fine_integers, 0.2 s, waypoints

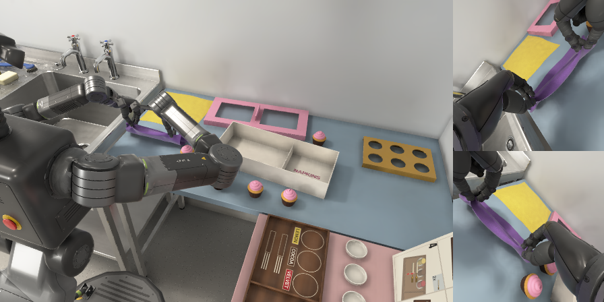R 513 -128 72, 1 0 -100, 97 23 1, 0, tips 15 36 125, 25 50 126, 6 50 126, -10 43 56, -22 42 51. L 519 45 72, 1 0 -100, -96 29 -1, 0, tips 17 -39 125, 23 -55 125, 7 -49 126, -10 -43 56, -22 -42 51. Base. Camera -360 -645 857, 71 24 -66, 33 -94 1
51313,-12825,7190,19522,24591,92,0,1494,3593,12500,2478,5044,12573,625,4952,12601,-1017,4320,5586,-2194,4158,5068,51869,4502,7221,-18652,25256,-97,0,1710,-3872,12455,2309,-5502,12498,675,-4884,12624,-1048,-4313,5578,-2199,-4165,5117,0,0,0

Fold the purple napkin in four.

47788,-12842,4782,19536,24606,25,0,1600,4919,12034,2226,4329,12298,583,4395,12249,-1032,4345,5577,-2124,4079,5146,48295,4709,4822,-18669,25270,-20,0,1611,-4889,12118,2232,-5104,12356,573,-4221,12291,-1069,-4281,5575,-2151,-4134,5152,9,-3,0
